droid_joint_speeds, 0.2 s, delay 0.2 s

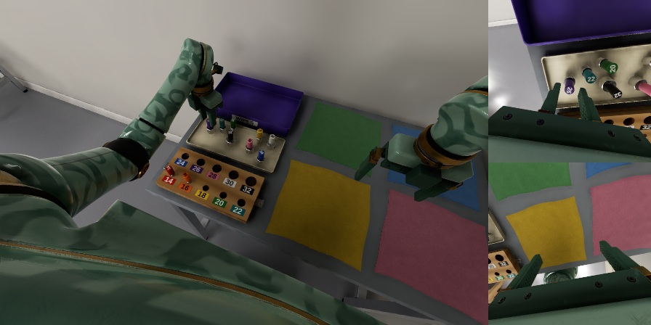R joints 115 40 -122 118 -108 79 -129, 412 -181 182, 0 0 -100, -1 -100 0, 110. L joints 38 22 -12 83 150 144 113, 512 320 69, -1 0 -100, -33 -94 1, 34. Torso joints 357. Base. Camera 122 27 578, 48 20 -86, 39 -92 0

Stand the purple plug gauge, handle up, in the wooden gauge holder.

[0.00, 0.00, 0.00, 0.00, 0.00, 0.00, 0.00, 0.00, -0.03, -0.06, 0.05, -0.03, -0.02, -0.08, 0.01, 0.69, 0.001, 0.000, 0.000, 0.00]
